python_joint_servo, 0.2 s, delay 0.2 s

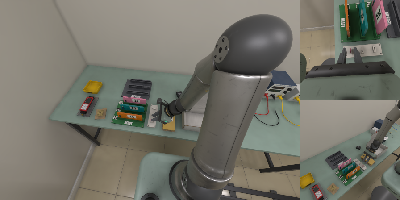R joints -7 22 2 145 83 37 21, 331 184 78, 1 62 -79, 100 -1 0, 22. Torso joints 527. Camera 5 160 709, 58 9 -81, 15 -99 0
arm.servo_j([-0.119, 0.380, 0.043, 2.538, 1.446, 0.643, 0.364])
arm.gripper.move(0.022)
torso.move(0.527)

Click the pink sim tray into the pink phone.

arm.servo_j([-0.120, 0.404, 0.047, 2.535, 1.475, 0.635, 0.333])
